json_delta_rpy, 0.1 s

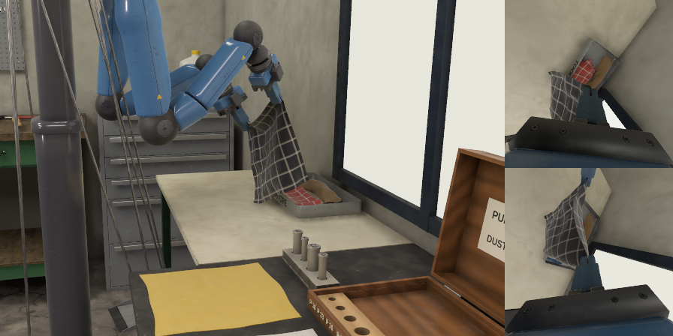R 464 -62 1134, 50 44 -75, 51 55 66, 2. L 436 139 1025, 55 -5 -83, 79 36 50, 2. Base. Camera -31 -1522 1289, 27 93 -23, 96 -28 1

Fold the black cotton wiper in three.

{"right": {"position": {"x": 0.3, "y": -4.4, "z": -3.7}, "rotation": {"roll": 2.5, "pitch": 2.1, "yaw": -1.9}, "grip": 0.00}, "left": {"position": {"x": 3.3, "y": -0.7, "z": 5.8}, "rotation": {"roll": 2.5, "pitch": 0.4, "yaw": -0.9}, "grip": 0.00}}
